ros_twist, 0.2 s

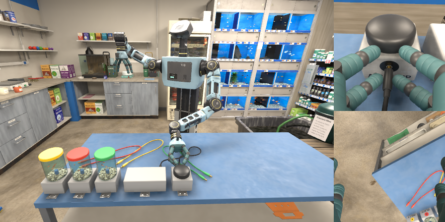R 338 -346 1281, 0 0 -100, 0 100 0, 112, tips 19 -66 131, 19 66 131, -19 66 131, -19 -66 131. L 653 254 920, 79 50 -37, 54 -84 0, 20, tips 19 18 131, 19 -18 131, -19 -15 129, -19 11 127. Base. Camera 1211 473 1411, -83 -43 -35, -47 88 1

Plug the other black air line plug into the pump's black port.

right_twist: {linear: {x: -0.002, y: -0.001, z: 0.001}, angular: {x: 0.00, y: 0.00, z: 0.00}}
right_gripper: {position: 0.112}
right_thumb: {thumb_x: 0.000, thumb_y: 0.000, thumb_z: 0.000}
right_index: {index_x: 0.000, index_y: 0.000, index_z: 0.000}
right_middle: {middle_x: 0.000, middle_y: 0.000, middle_z: 0.000}
right_ring: {ring_x: 0.000, ring_y: 0.000, ring_z: 0.000}
left_twist: {linear: {x: -0.028, y: -0.015, z: 0.000}, angular: {x: 0.03, y: -0.09, z: -0.09}}
left_gripper: {position: 0.022}
left_thumb: {thumb_x: 0.000, thumb_y: 0.000, thumb_z: 0.000}
left_index: {index_x: 0.000, index_y: 0.000, index_z: 0.000}
left_middle: {middle_x: 0.000, middle_y: 0.008, middle_z: 0.001}
left_ring: {ring_x: 0.000, ring_y: 0.000, ring_z: 0.000}
cmd_vel: {linear: {x: 0.000, y: 0.000}, angular: {z: 0.00}}
